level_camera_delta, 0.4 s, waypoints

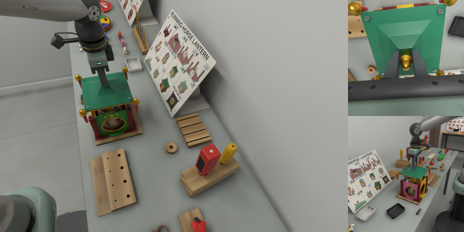R -193 450 486, 0 100 0, -35 0 94, 22. Base. Camera 684, 6 79 61, 100 -8 0

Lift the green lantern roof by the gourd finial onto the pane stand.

R640483448500500500478
